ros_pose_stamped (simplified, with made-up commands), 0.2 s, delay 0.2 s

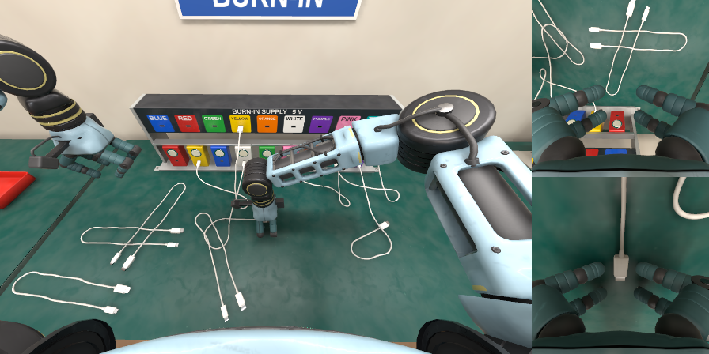R 383 -8 -3, 0 -12 -99, 100 -1 0, 34, tips 19 -25 110, 19 25 109, -19 25 109, -19 -25 109. L 400 346 211, 0 0 -100, -1 100 0, 34, tips 19 25 110, 19 -25 109, -19 -25 109, -19 25 110. Base. Head 0 50. Camera 130 2 521, 64 0 -77, 0 -100 0
right_pose: {position: {x: 0.3825, y: -0.0079, z: -0.0035}, orientation: {x: 0.709, y: 0.703, z: -0.043, w: 0.044}}
right_gripper: {position: 0.0335}
right_thumb: {thumb_x: 0.0186, thumb_y: -0.0250, thumb_z: 0.1096}
right_index: {index_x: 0.0186, index_y: 0.0248, index_z: 0.1091}
right_middle: {middle_x: -0.0186, middle_y: 0.0249, middle_z: 0.1094}
right_ring: {ring_x: -0.0186, ring_y: -0.0251, ring_z: 0.1094}
left_pose: {position: {x: 0.4004, y: 0.3465, z: 0.2109}, orientation: {x: -0.004, y: 1.000, z: 0.000, w: 0.000}}
left_gripper: {position: 0.0337}
left_thumb: {thumb_x: 0.0186, thumb_y: 0.0250, thumb_z: 0.1096}
left_index: {index_x: 0.0186, index_y: -0.0249, index_z: 0.1095}
left_middle: {middle_x: -0.0186, middle_y: -0.0252, middle_z: 0.1094}
left_ring: {ring_x: -0.0186, ring_y: 0.0252, ring_z: 0.1095}
base: {forward: 0.0000, left: 0.0000, turn_left: 0.000}
head: {pan: 0.001, tilt: 0.874}

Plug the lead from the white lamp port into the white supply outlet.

right_pose: {position: {x: 0.3831, y: 0.0198, z: 0.0258}, orientation: {x: 0.710, y: 0.704, z: -0.003, w: 0.002}}
right_thumb: {thumb_x: 0.0186, thumb_y: -0.0255, thumb_z: 0.1094}
right_index: {index_x: 0.0186, index_y: 0.0254, index_z: 0.1097}
right_middle: {middle_x: -0.0186, middle_y: 0.0250, middle_z: 0.1093}
right_ring: {ring_x: -0.0186, ring_y: -0.0254, ring_z: 0.1093}
left_gripper: {position: 0.0338}
left_thumb: {thumb_x: 0.0186, thumb_y: 0.0249, thumb_z: 0.1099}
left_index: {index_x: 0.0186, index_y: -0.0254, index_z: 0.1099}
left_middle: {middle_x: -0.0186, middle_y: -0.0255, middle_z: 0.1094}
left_ring: {ring_x: -0.0186, ring_y: 0.0255, ring_z: 0.1095}
head: {pan: 0.000, tilt: 0.873}
